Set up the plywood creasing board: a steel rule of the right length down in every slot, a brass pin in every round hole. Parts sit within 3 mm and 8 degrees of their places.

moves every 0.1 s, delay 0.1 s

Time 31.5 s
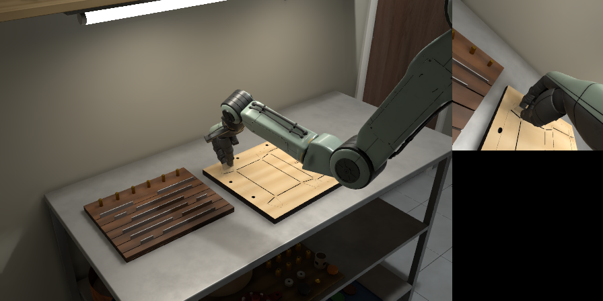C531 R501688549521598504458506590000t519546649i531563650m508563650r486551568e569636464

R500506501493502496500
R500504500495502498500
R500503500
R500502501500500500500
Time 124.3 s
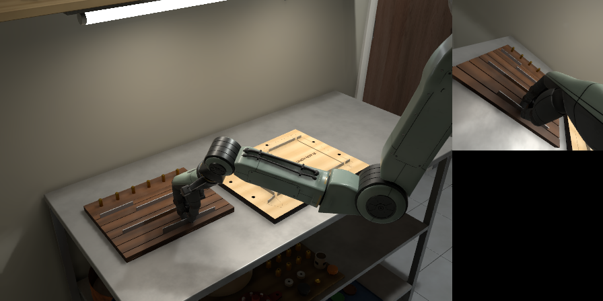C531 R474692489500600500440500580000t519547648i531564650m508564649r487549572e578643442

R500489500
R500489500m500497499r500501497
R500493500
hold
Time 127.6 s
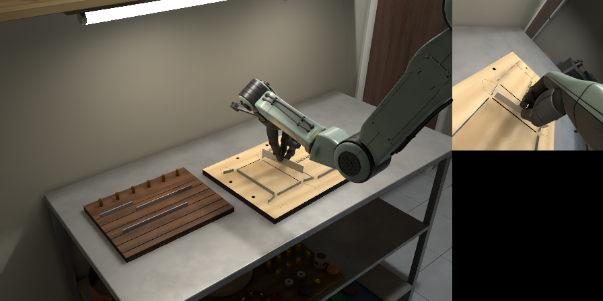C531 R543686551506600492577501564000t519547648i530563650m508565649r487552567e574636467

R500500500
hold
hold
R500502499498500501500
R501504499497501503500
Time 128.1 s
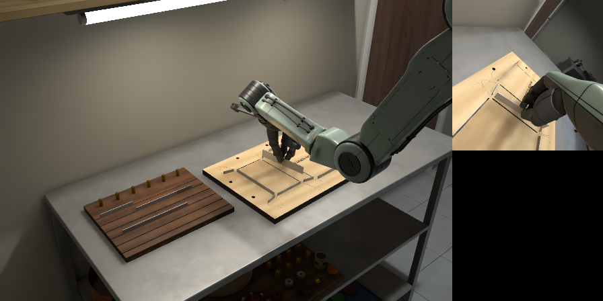C531 R543686551506600492577501564000t519547648i530563650m508565649r487552567e574636468

R501505499496501504500
R501506499496501504500
R501506500
R500505500500501501500
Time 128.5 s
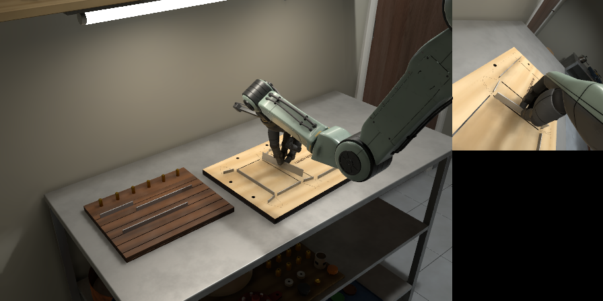C531 R543689551500599487578508563000t519547648i530563650m508565649r487552567e575636468

R500503500500503500500
R501501500500504500500
R501500500500504500500
R501500500500504500500
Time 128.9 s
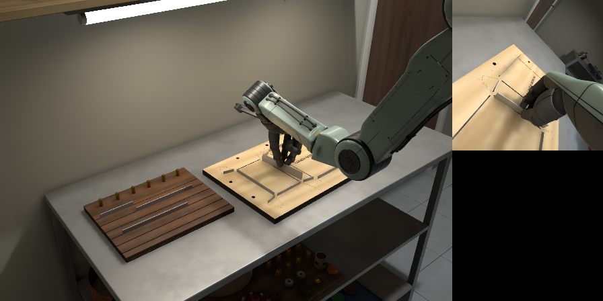C531 R543690551499599487580508559000t519547648i530563650m508565649r487552567e575636469

R501500501500505500500
hold
R499501499501498498500
R497502498503493496500
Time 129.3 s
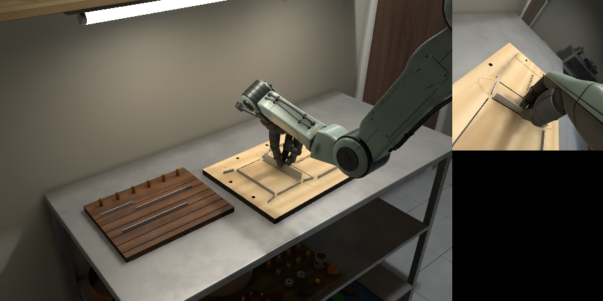C531 R543690551499599487583508555000t519547648i530563650m508565649r487552567e574635470

R496503499505494497500
R496504500507498499500
R498505499507499502500
R501504498506500504500
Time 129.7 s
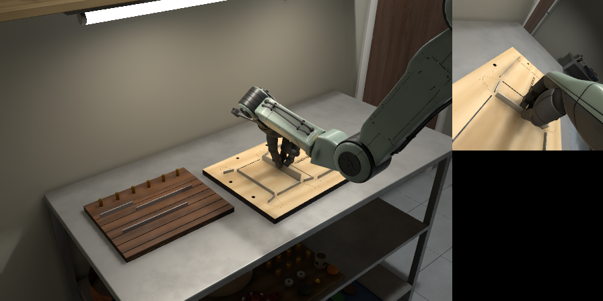C531 R542692551503600495579500561000t518547648i530563650m508564649r487552567e575637466

R501502499504500503500
hold
R500501500
hold
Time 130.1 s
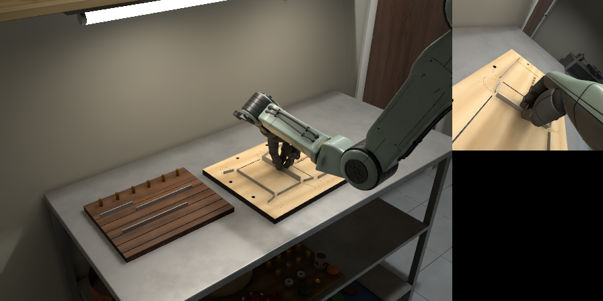C531 R542692550500600500579500561000t519547648i530563650m508564649r487552567e577639463

Rt501508498i499495498m500498499
R501502500t500503499i500498499m500499499
R501504499t500499500i500501500m500501500
hold
Ri500501500m500501500
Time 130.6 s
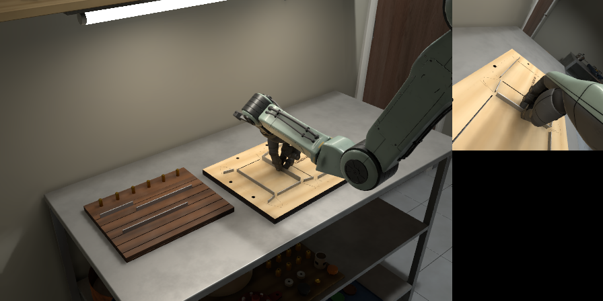C531 R542693550500600500579500561000t519546649i530564650m508565649r487552567e577639463

Rt500499500i500501500m500502500
Rt500497500i500503500m500504500
Rt500492500i500508500m500507501r500499503
Rt500491500r500499506
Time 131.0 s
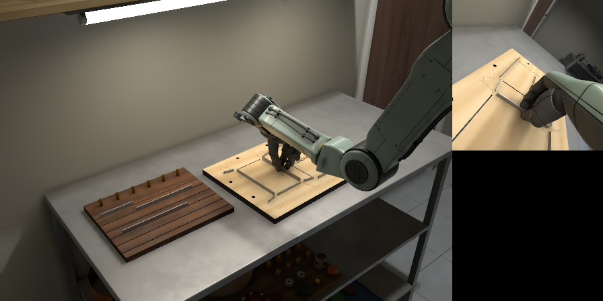C531 R542693550500600500579500561004t519545648i530566650m508568649r487552567e577639463

Rt501491500r500499506
Rt501493500m500502500r500499507
R500499500i500502500r500499506
R500493500r500498505
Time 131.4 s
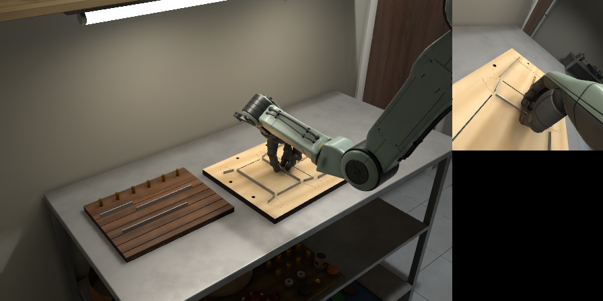C531 R542693550500600500579500561018t520535648i530572650m508573650r487550576e577639463

R498485500t500503500r500499503
R492480497500496500500i500498500m500499500r500499501
R484480493499491500500t500501500i500499500m501500500
R476486489500487500500t500502500
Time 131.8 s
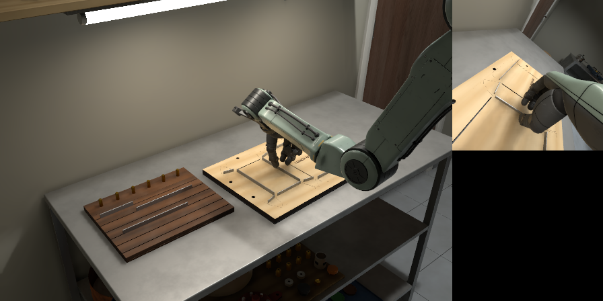C531 R540687549500600500576500564017t520537648i530573650m508573650r487548580e576639462

R470492487500484500500t500502500i500499500m500499500
R465497485500482500500t500500501i500501500m499500500
R462499484500481500500t500499500
R461500483500479500500t500501500
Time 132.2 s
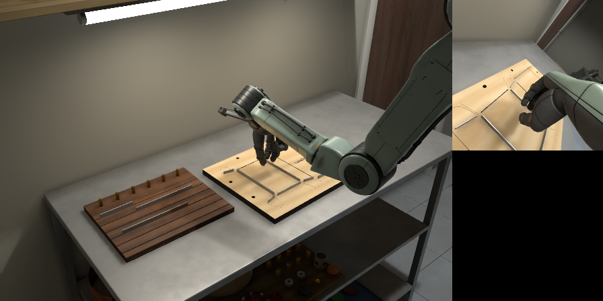C531 R526684543500600500558500582016t520538649i530573650m508573650r487548579e574639459

R460500483500479500500
R460500483500479501500
R461500483500479501500
R461500482500479501500
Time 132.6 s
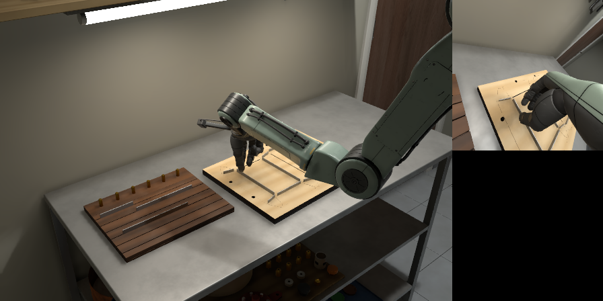C531 R508684536501600500529500596015t520539648i530574650m508573650r487548579e571639456

R460500483499479501500
R460500483499479501500
R460500483500479501500
R461500483500479501500
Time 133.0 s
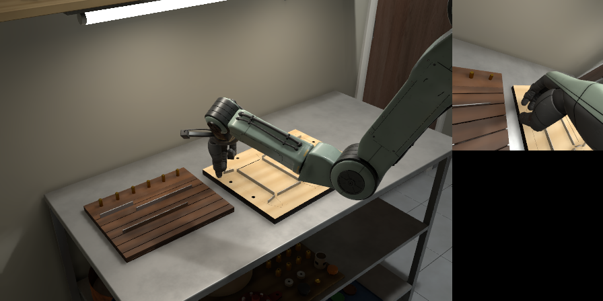C531 R490684529501600500497500600015t520539648i530574650m508573650r487548579e567638455

R460500483500479501500
R460500483500479501500
R462500483499479501500
R465500485499481501500
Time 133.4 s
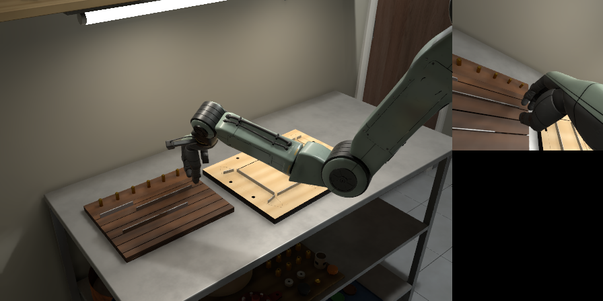C531 R472684522501600500465500594015t520539648i530574650m508573650r487548579e561635455

R469501487500484501500
R474503489500486501500
R479507491500489501500
R486511495499493501500
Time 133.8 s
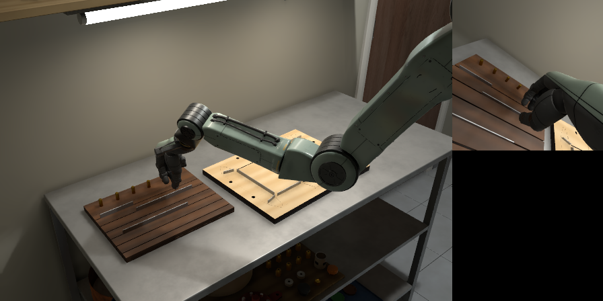C531 R459685516501600500444500583015t520539648i530574650m508573650r487548579e556632456

R493513498499496501500
R498508500
hold
R501500500
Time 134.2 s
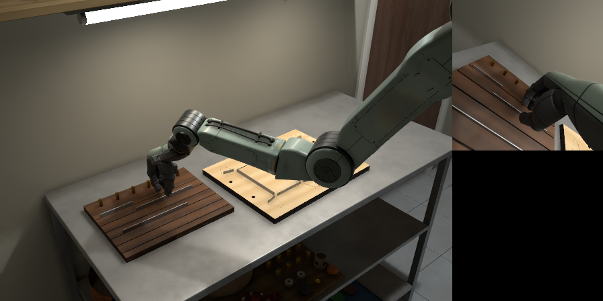C531 R456689515501600500439501579015t520539648i530574650m508573650r487548579e555632457

hold
hold
hold
R500505500t499502500i500497500m500497500
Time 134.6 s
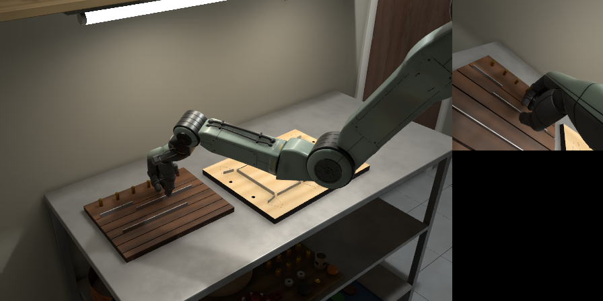C531 R456689515500600500439500580015t520539648i530574650m508573650r487548579e555632457

R500510500t499504500i500496500m500495500
R499512500i500496500
R499510499t500504500i500496500m500495500
R500506499t500503500i500496500m500495500
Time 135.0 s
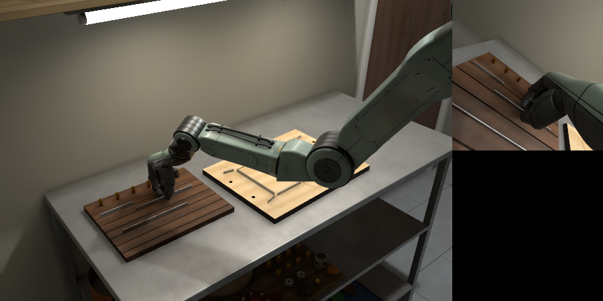C531 R455693515500600500439501580006t519543648i530569650m508568650r487548579e555631457

Rt500503500i500495500m500495500
Rt500504500i500495500m500496500
Rt500504500i500495500m501500500
Rt500501499i500499499m500499499
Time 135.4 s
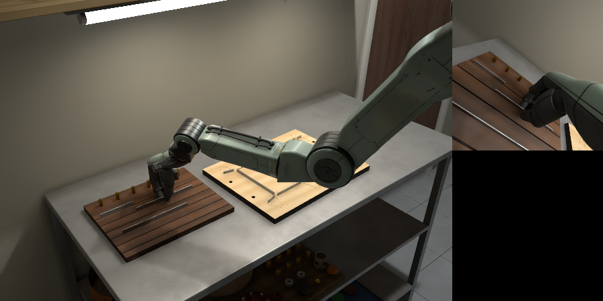C531 R456694515500600500439500580000t519545649i531564650m508564650r487548579e555632457

Rt501505498i499498499m500497498r500500499
R500500500t501509497i499496498m499495498r500500496
R500498500t501511497m500494498
R500496500i499495498r500500496
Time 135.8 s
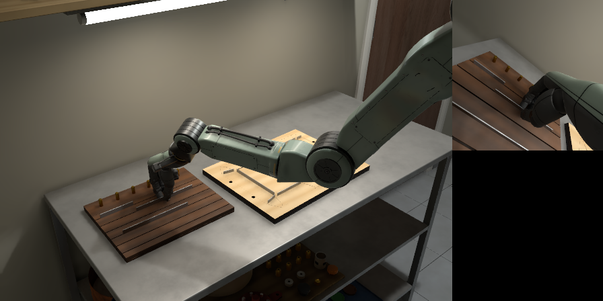C531 R456694515500600500439500580000t520547648i531564650m508564650r487548576e555632457

R500493500r500500497
R500491500i499495498m499494497r500500497
R500489500r500501497
R500488500
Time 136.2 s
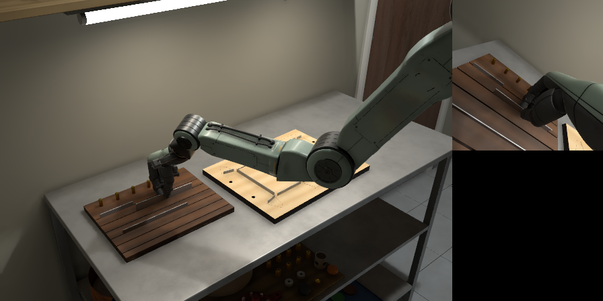C531 R456690515500600500439500580000t520547648i531564650m508563650r487548572e555632456

R500489500r500501497
R500493500
Rr500501497
hold
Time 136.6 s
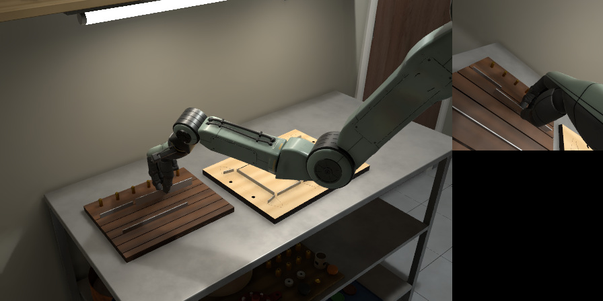C531 R456687515500600500439500580000t520547648i531564650m508563650r487550569e555632456

hold
R503492502500501500500r500502499
R507485504500503500500
R516485507501507500500
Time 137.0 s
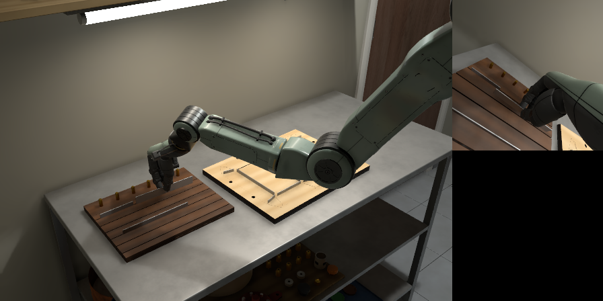C531 R457684516500600500441500581000t520547648i531564650m508563650r487552567e556632456

R524490511501511499500
R532495515500514499500
R537498519500517499500
R543501521500520498500
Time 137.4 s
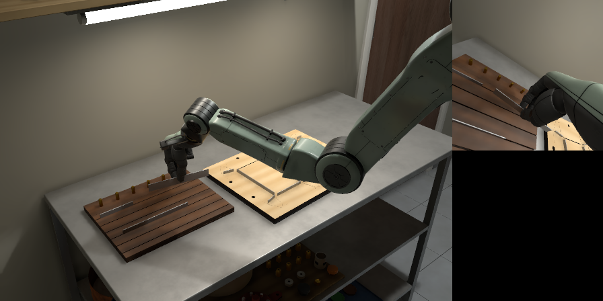C531 R470681522501600500459500591000t520547648i531564650m508563650r487552567e562635455

R546500522500522498500
R548500523501522498500
R548500523501522498500
R548501523500522497500
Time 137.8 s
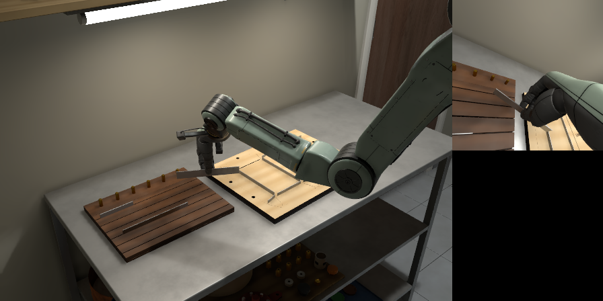C531 R491681531502600500491500600000t520547648i531564650m508563650r487552567e569638455

R548501524500522497500
R547500524500523498500
R548500524500523498500
R548500524500522497500
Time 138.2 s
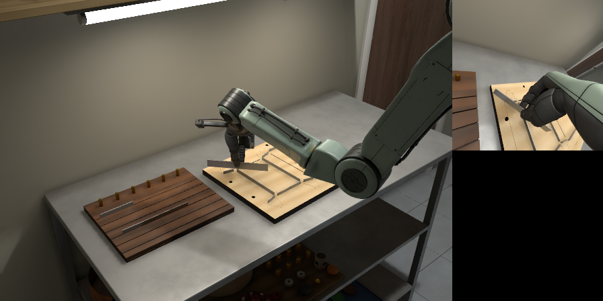C531 R513681541504600499525500597000t520547648i531564650m508563650r487552567e573639458

R548500523499522498500
R547500523499522498500
R547500523500522498500
R544500522500520498500
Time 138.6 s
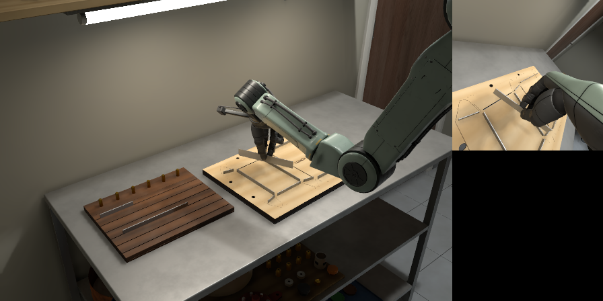C531 R534681550505600496556501583000t520547648i531564650m508563650r487552567e576638463

R540500520499518498500
R533502517499516498500
R526505513500513498500
R517509508500508499500
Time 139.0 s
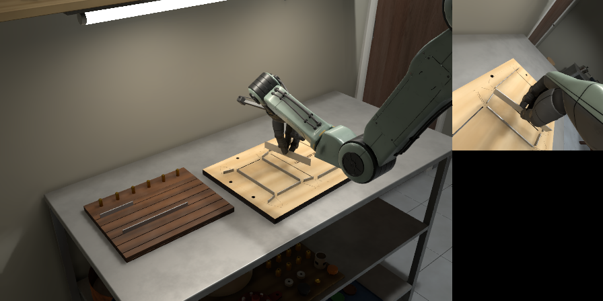C531 R549682557505600494574500567000t520547648i531564650m508563650r487552567e577637469

R509512504500504499500
R504508502
hold
R500500500500500500500
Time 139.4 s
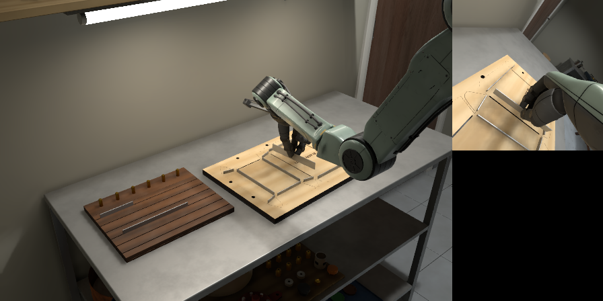C531 R552686559506600493577500564000t520547648i531564650m508563650r487552567e577636470

hold
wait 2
R500502499499499502500
R500504498497498504500
R500505498496497505500
